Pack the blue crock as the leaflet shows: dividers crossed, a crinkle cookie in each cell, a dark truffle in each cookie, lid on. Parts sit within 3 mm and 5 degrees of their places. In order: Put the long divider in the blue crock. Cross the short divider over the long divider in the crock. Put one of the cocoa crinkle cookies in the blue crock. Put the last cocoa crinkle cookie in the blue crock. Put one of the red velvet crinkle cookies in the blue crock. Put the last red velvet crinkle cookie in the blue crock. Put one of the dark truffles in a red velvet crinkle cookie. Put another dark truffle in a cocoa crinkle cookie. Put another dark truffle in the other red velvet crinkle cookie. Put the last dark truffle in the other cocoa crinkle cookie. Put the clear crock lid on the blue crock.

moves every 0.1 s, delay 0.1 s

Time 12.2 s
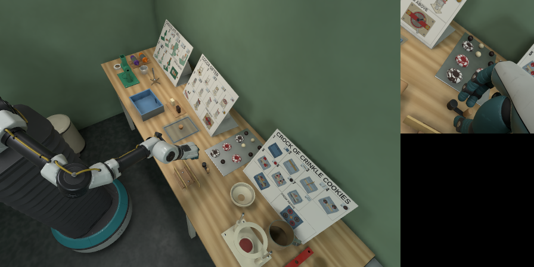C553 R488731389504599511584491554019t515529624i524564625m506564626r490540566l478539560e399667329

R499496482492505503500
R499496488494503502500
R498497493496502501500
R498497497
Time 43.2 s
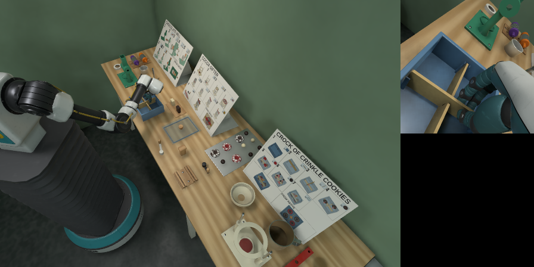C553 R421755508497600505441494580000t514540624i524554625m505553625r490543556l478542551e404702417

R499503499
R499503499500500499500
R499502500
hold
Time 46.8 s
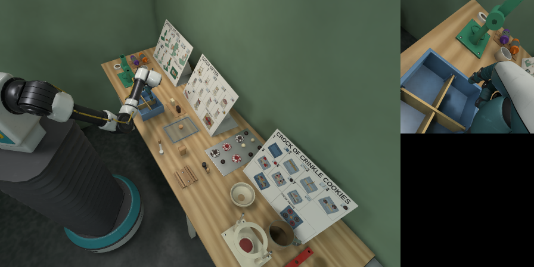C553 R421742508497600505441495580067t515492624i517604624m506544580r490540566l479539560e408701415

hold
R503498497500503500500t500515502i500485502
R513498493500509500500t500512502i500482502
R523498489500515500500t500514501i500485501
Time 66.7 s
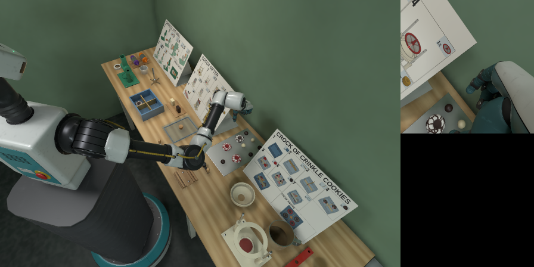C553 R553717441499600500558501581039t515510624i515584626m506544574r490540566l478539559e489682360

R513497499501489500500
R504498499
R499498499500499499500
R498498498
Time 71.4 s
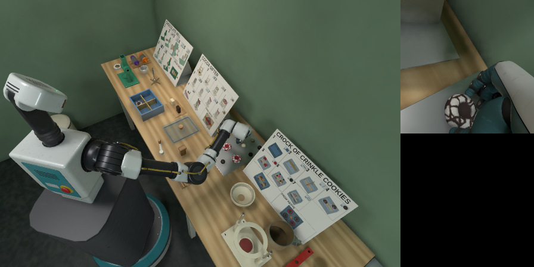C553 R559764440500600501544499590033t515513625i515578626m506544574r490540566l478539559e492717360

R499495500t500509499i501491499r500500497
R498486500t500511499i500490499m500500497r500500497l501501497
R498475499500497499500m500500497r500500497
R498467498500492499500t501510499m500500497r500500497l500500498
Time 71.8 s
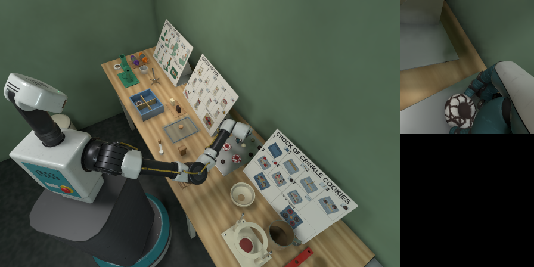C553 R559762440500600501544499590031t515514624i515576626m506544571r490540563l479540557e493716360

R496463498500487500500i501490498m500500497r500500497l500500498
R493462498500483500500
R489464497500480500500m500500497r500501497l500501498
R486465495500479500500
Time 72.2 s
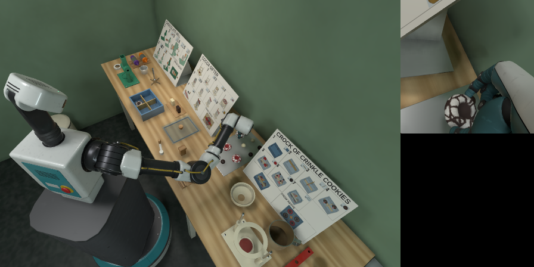C553 R558750440501600501530499595030t515514624i515576625m506544568r490540560l479540554e497710358

R482466494500479501500i501491499m500500497r500501498l500501498
R478468493500479501500
R473470493500479500500m500501498r500501498l500501498
R469474492500480500500
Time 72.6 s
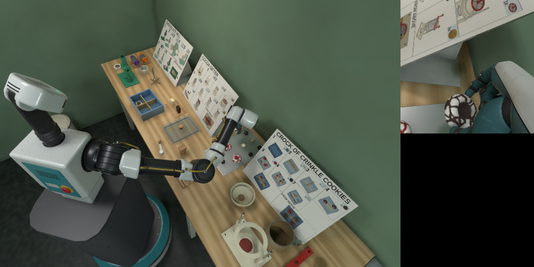C553 R552737438500600501502499600030t515514624i515576625m506544564r490541558l478541552e500702355

R464478493500480500500
R459484493500479501500r499501499
R453489498500479501500
R448495503500479501500
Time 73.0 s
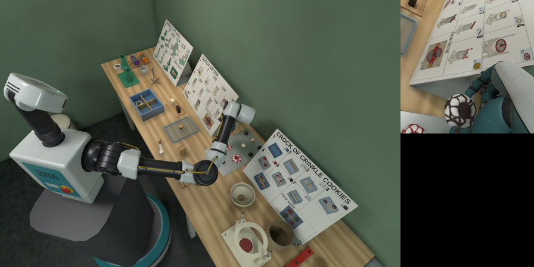C553 R539729436501600501474499597031t515514624i515576625m506545563r490542556l478542551e503694348

R446498512500480501500
R446499522499481501500
R450499533500482501500
R454499541500484500500
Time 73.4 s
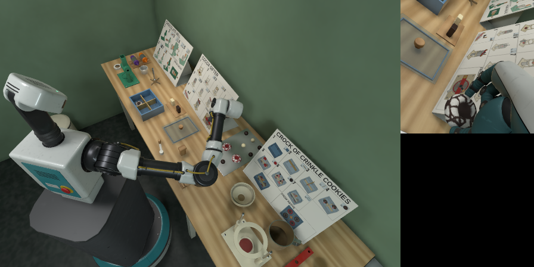C553 R519728440500600501449499586031t515514624i515576625m506545563r490542556l478542551e502698350

R458499545500487500500
R460498547499489500500
R460497547499490500500
R459497546500491499500
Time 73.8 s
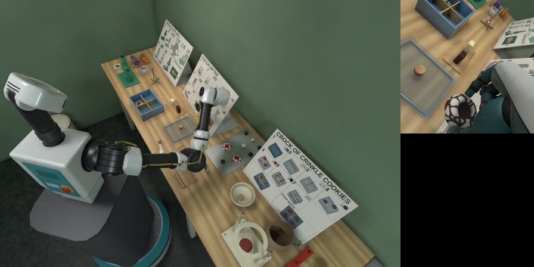C553 R501728460499600500432499573031t515514624i515576625m506545563r490542556l478542551e485716385

R457498544500492499500
R455498541500493499500
R451498537500494500500
R448498532501494500500
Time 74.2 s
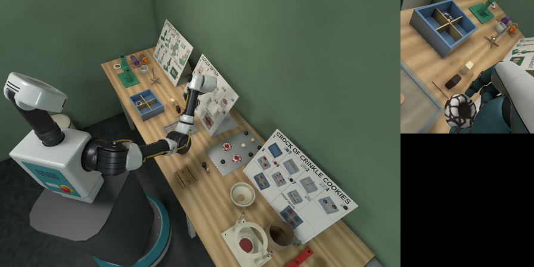C553 R487728476499600500425499566031t515514624i515576625m506545563r490542556l478542551e472716402

R446499527501493500500
R444501523500493499500
R443503520500493499500
R441506518500492500500
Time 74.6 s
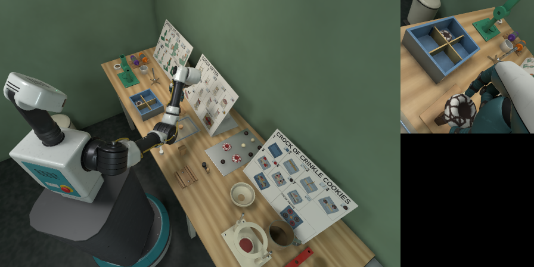C553 R463729489499600500419500558031t515514624i515576625m506545563r490542556l478542551e452716416

R442509518500491500500
R445511518500490500500
R450514516501490500500
R457517513501491500500
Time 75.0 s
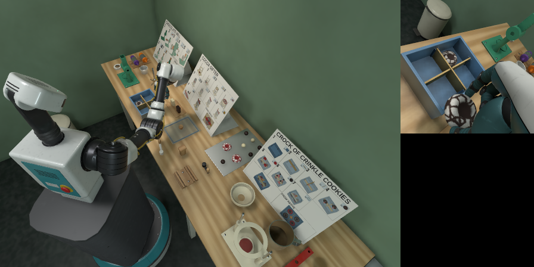C553 R444732496499600499413500549031t515514624i515576625m506545563r490542556l478542551e440716420

R468519510500493500500
R478520507500494500500
R487516504500496500500
hold
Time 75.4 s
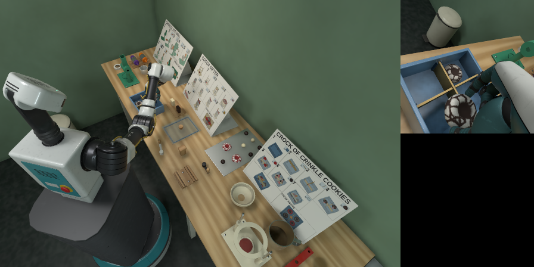C553 R431740501499600499408500539031t515514624i515576625m506545563r490542556l478542551e431714423

hold
R499498499
hold
R499500499
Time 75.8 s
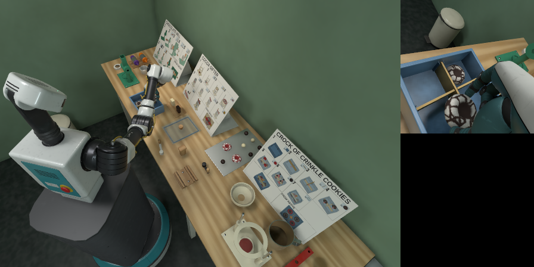C553 R429743501499600499407499538031t515514624i515576625m506545563r490543556l478542551e430714423

R499505498
R499512497
R499520497
R499525498
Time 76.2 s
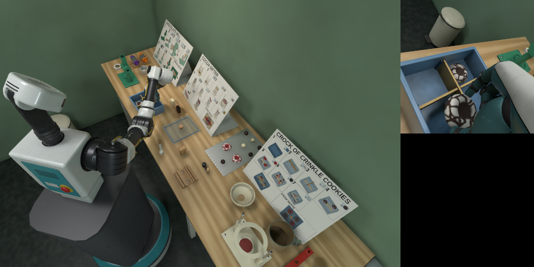C553 R429747500499600499407499538031t515514624i515576625m506545563r490542556l478542551e430716422

R499526499
R499524499
R499520499
R499517499
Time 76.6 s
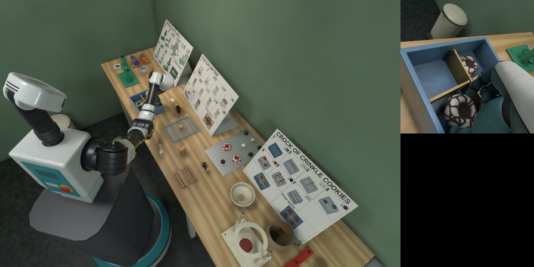C553 R429757500499600499407499538031t515514624i515576625m506545563r490542556l478542551e430718421

R499511499
R499509499
R499505499
R499503499
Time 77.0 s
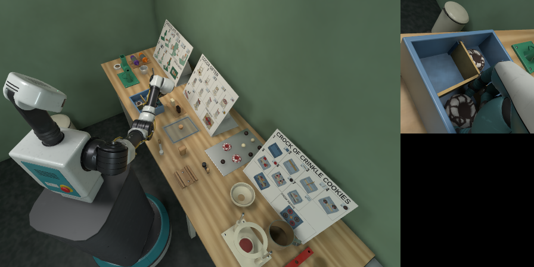C553 R429762500499600499407499538031t515514624i515576625m506545563r490542556l478542551e430719420

Rt499510499r500501500
hold
hold
Rt501505500i501495500
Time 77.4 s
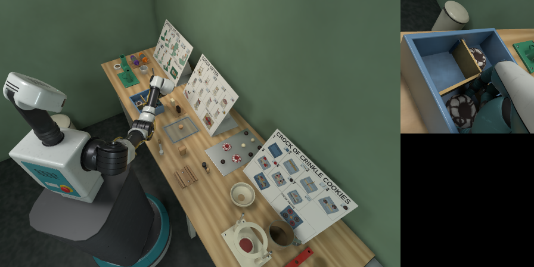C553 R429763500499600499407499538031t514515624i515576625m506545563r490543556l478542551e430719420

Rt501500500i500499500r500499500
Rt501498500i500502500
hold
hold
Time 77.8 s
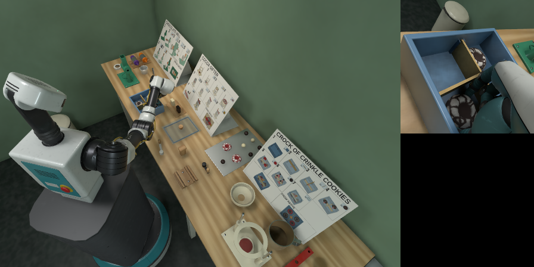C553 R429763500499600499407499538033t514513625i515578626m506545563r490542556l478542551e430719420

hold
R499497499t501499500
R499495499t501498500
R499490499
R499483499
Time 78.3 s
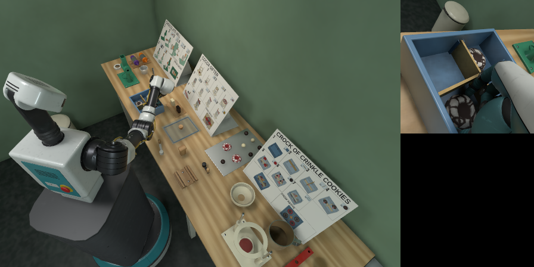C553 R429762500499600499407499538034t515513625i515579626m506545563r490542556l478542551e430719420

R499475499
R499467499
R499463499
R499461499t500502500i500501500m500499505r500499504l500498503
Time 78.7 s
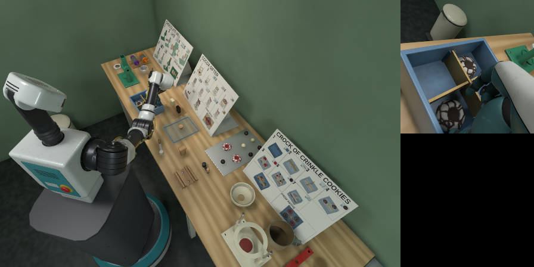C553 R429750500499600500407499538035t515511625i515579626m506545563r490542556l478542551e430717421

R499468499m500500506l500499503
Rm500500506r500499507l501498505
R499494499m500500506l501499503
Rm500499505l500500502
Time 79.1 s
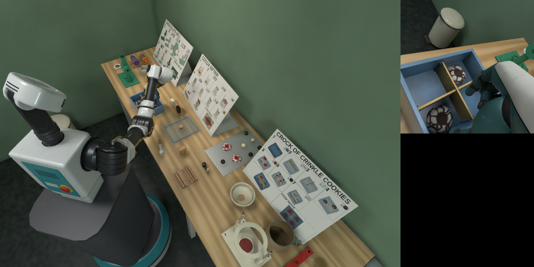C553 R429742500499600499407499538034t515513625i515579626m506544570r490541562l478540555e430715422

Rr500500502l500500502
Rr500500502 B499500500
Rr500500502l500500502 B491502504
B477504510
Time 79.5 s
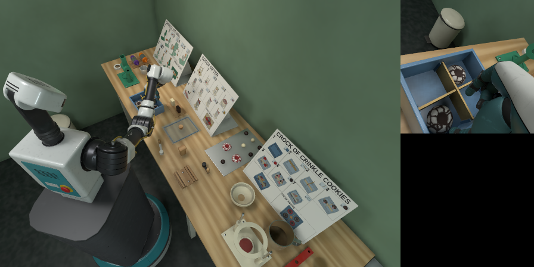C553 R429743500499600499407499538033t515513625i515580626m506543574r490541565l478540558e430715422

B462507516
B451509519
Rl501499501 B448509520
B451509519
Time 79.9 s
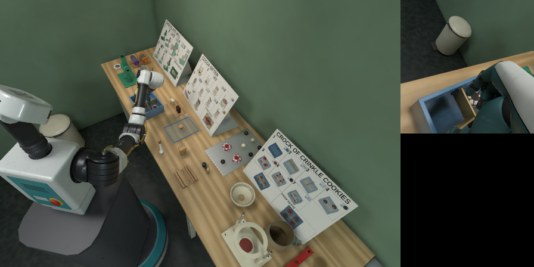C553 R413742483499600500405499533033t515513625i515580626m506543574r490541566l478540559e418716406

B462507516
B477504510
hold
hold
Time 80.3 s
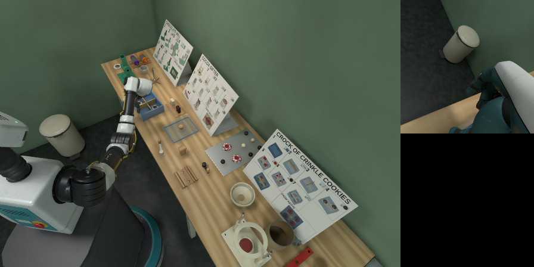C553 R404742474499600500404499529033t515513625i515580626m506543574r490541566l479539559e412715398

hold
hold
hold
hold
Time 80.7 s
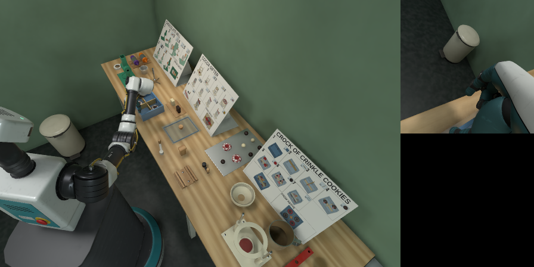C553 R405743476499600499404499530033t515513625i515580626m506543574r490541566l479539559e412715398

hold
hold
hold
hold
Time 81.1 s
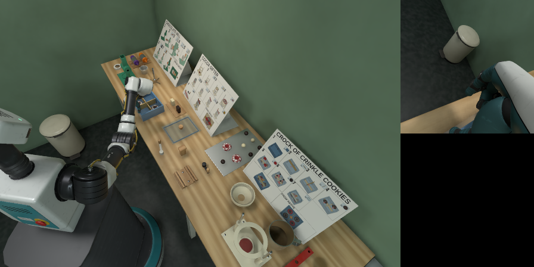C553 R405743475499600499404499530033t515513625i515580626m506543574r490541566l479539559e412715398

hold
R511498495500504500500t500496500i501505500
R525499491500508500500
R540499487500512500500
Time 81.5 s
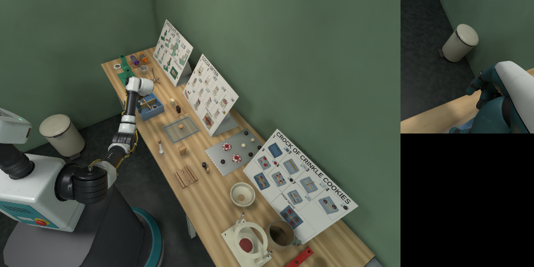C553 R409742474499600499406499534037t515511625i515583626m506543574r490541566l479539559e415717396

R547498484500514500500i500501500
R552498482500515500500
R554499480500516500500
R555499480499517500500
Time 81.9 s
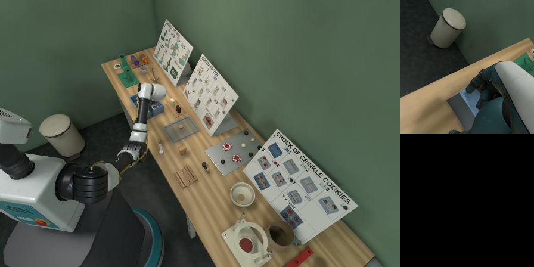C553 R427742468499600500413499550039t515509625i515584626m506543574r490541566l479539559e424723391

R555499479499517499500
R556498479500517499500
R554498478500517500500
R555498478500517500500
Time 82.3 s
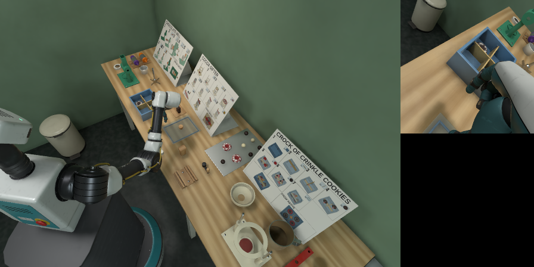C553 R449742460499600500427500569039t515509625i515584626m506543574r490541566l479539559e441728381

R555499477500517500500
R554499478500517500500
R554498478500517500500
R554498478500517499500
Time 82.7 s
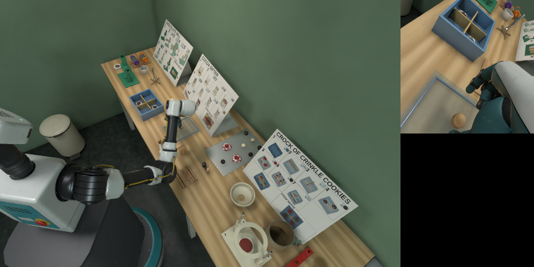C553 R471743451499600499445500584039t515509625i515584626m506543574r490541566l479539559e459727367

R555498477500517499500
R554498478500517500500
R555498478500517500500
R555499479500517499500
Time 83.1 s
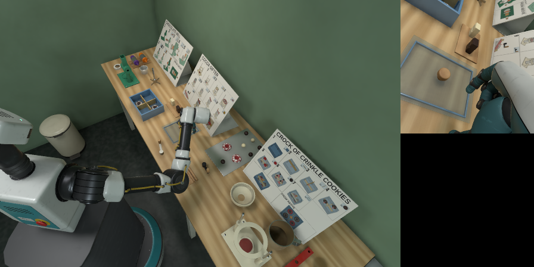C553 R495742441499600499469500595039t515509625i515584626m506543574r490541566l479539559e475719350

R555499479500517499500
R555498479500517499500
R555498479500517499500
R553501480500517499500
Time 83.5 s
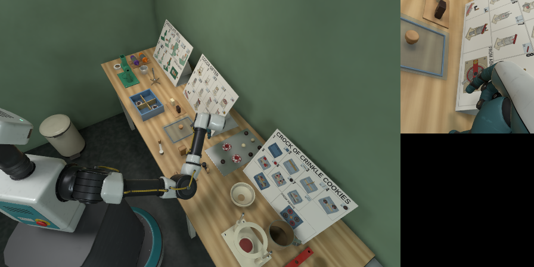C553 R517743433499600499492501600039t515509625i515584626m506543574r490541566l479539559e483712342

R551506481500516499500
R543512483501515499500
R534517486501513499500
R522521490500510499500
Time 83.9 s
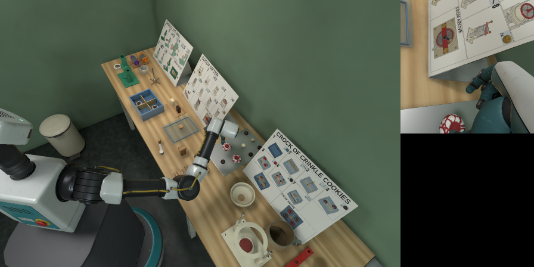C553 R534746427500600500510500599039t515509625i515584626m506543574r490541566l479539559e484709341

R513520495500508499500
R504512498
R500504498
hold
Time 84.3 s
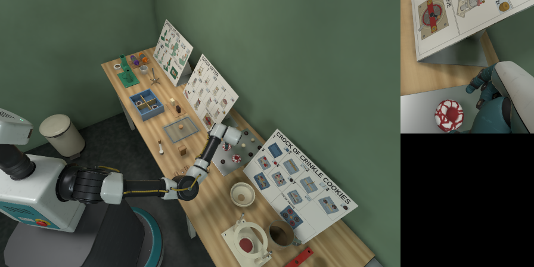C553 R539754425500600500519500598039t515509625i515584626m506543574r490541566l479539559e483711341

R499497499500500500500
hold
hold
hold
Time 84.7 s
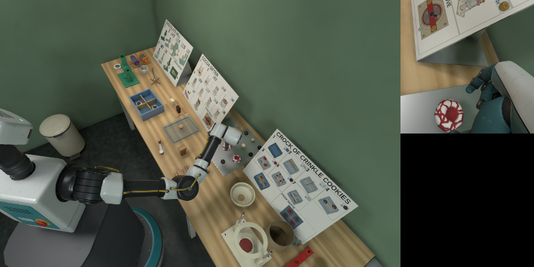C553 R539753425500600500519500598039t515509625i515584626m506543574r490541566l479539559e483711341

R499506499501500500500
R499515500502500499500
R499521500
R499520500
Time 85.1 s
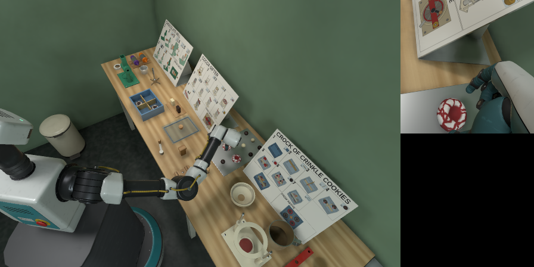C553 R539758426501600501519499598039t515509625i515584626m506543574r490541566l479539559e483712341

R498515499
R498509499
hold
hold
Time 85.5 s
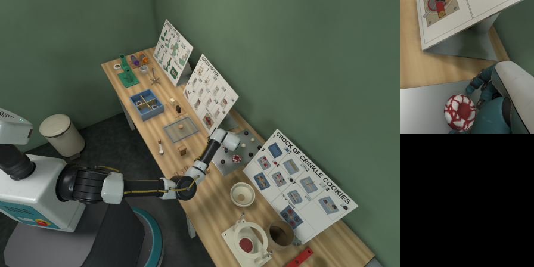C553 R539764426501600501519498598039t515509625i515584626m506543574r490541566l479539559e481714343

hold
Rt500505500i500496500
hold
Ri500495500
Rt500504500i500495500
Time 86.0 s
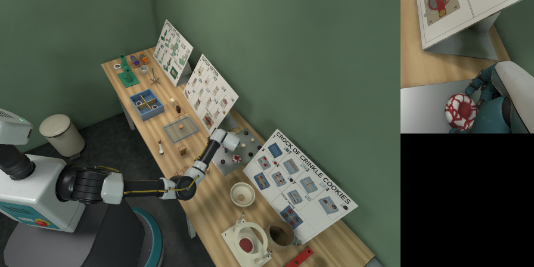C553 R539764426501600501519499598035t515512625i515581626m506543574r490541566l479539559e481715343

Ri500495500
Rt500504500i500495500
Rt500502500i500498500
Rt500507499i500494499m500500498r500500498l500500499
R499497499t500509499i500492499m500500497r500500497l501500497
R499490499m500500497
R498480499t500510499i501490499m500500497r500500497l501501497
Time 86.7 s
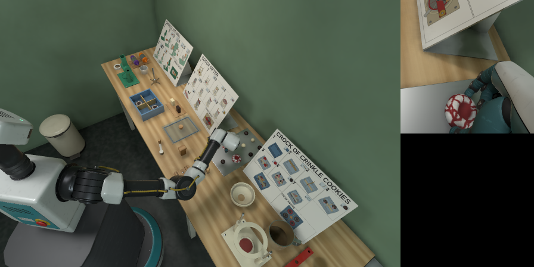C553 R539764426501600501519499598030t515514624i515576625m506543572r490541564l479539558e481715343

R496468500500499500500m500500497r500500497
R491461501500497500500m500500497l500500498
R479458506500494500500t501510499m500500497r500500497l500500498
R465461512500492500500
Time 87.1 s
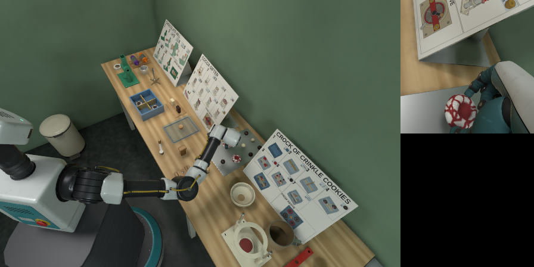C553 R538754426501600501518498598030t515515624i515576626m506543568r490541561l479540555e483711341

R453472518500491501500m500500497r500501497l500501498
R447483521500491501500
R445492524500492501500
R446496526500493500500m500501498r499501498l500501499
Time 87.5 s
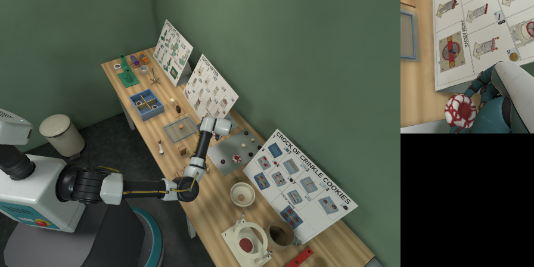C553 R520743434500600501505499600030t515515624i515576626m506543565r490541557l479541552e482713342

R446498528500493500500
R446498530500494500500
R447498531500494500500
R448498531500495500500
